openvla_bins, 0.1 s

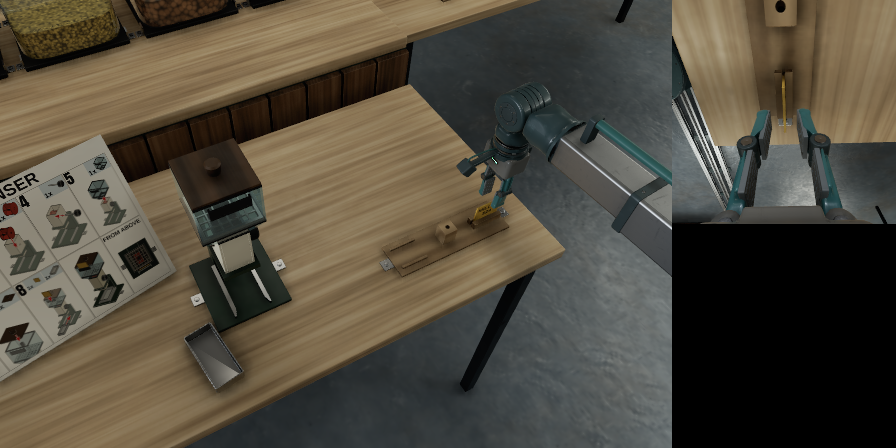R 316 -61 1159, -1 61 79, -48 -70 53, 27. Base. Camera 1750, 1 -61 -79

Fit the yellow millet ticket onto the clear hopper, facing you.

128 131 132 129 128 129 44 128 128 128
